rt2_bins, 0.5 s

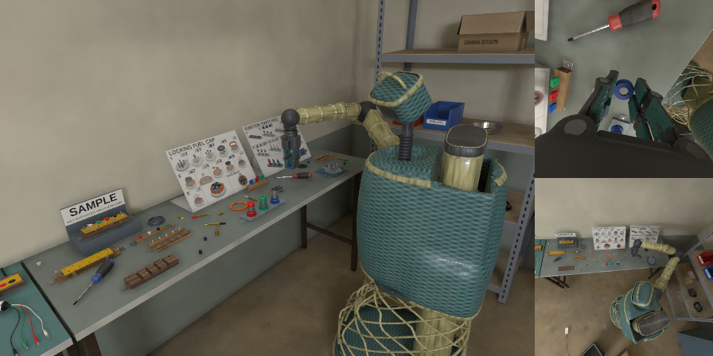R 605 -198 124, 0 -1 -100, -99 10 0, 29. Base. Camera -155 1228 735, 49 -78 -39, -85 -52 -6

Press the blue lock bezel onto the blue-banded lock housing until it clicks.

0 119 224 125 128 128 128 214 128 128 128
